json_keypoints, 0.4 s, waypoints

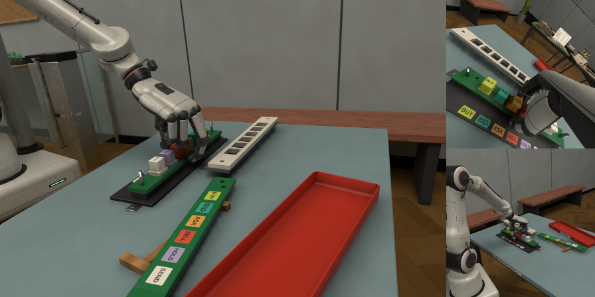R 517 276 885, 0 0 -100, 98 19 0, 44, tips 21 30 177, 33 96 178, 9 96 178, -14 57 85, -30 57 77. Base. Camera 1041 -253 1182, -56 74 -37, 82 57 -9
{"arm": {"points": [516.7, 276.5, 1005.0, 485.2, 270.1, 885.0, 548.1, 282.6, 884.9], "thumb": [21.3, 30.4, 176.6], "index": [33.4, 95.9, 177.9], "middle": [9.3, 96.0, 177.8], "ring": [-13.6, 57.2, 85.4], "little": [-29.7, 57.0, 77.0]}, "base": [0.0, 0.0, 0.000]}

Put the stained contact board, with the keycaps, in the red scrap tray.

{"arm": {"points": [516.3, 276.6, 1014.8, 492.2, 271.3, 894.7, 541.1, 281.0, 894.8], "thumb": [22.3, 42.2, 174.8], "index": [32.7, 90.4, 176.8], "middle": [8.9, 91.0, 176.1], "ring": [-14.5, 58.7, 80.1], "little": [-30.1, 58.7, 72.9]}, "base": [-0.5, 0.1, 0.000]}
